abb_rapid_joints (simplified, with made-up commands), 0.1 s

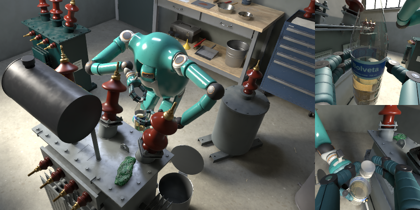R joints 86 29 -54 126 33 -61 119, 411 192 1022, 40 84 -37, 91 -31 27, 22, tips 0 -21 145, 12 16 146, -12 20 147. L joints 85 93 -116 120 -122 -53 -88, 413 200 888, 47 -88 0, -88 -47 0, 59, tips 0 40 145, 12 -36 146, -12 -36 146. Torso joints 414. Camera 1306 974 1996, -61 -45 -65, -63 77 6
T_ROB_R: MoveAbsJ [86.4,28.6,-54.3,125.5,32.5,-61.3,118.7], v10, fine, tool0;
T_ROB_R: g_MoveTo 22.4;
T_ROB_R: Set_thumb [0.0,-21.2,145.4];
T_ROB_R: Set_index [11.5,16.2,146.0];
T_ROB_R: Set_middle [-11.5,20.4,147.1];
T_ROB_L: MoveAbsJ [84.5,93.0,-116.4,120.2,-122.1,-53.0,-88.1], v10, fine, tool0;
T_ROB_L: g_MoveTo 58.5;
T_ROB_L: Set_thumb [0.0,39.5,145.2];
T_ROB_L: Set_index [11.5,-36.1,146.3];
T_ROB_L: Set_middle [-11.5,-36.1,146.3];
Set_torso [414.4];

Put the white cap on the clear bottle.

T_ROB_R: g_MoveTo 7.2;
T_ROB_R: Set_thumb [0.0,-19.2,145.4];
T_ROB_R: Set_index [11.5,16.3,146.0];
T_ROB_R: Set_middle [-11.5,15.6,146.0];
T_ROB_L: MoveAbsJ [84.5,93.1,-116.4,120.3,-122.1,-52.9,-88.2], v20, fine, tool0;
T_ROB_L: g_MoveTo 43.8;
T_ROB_L: Set_thumb [0.0,16.3,140.4];
T_ROB_L: Set_index [11.5,-17.7,142.6];
T_ROB_L: Set_middle [-11.5,-17.7,142.6];
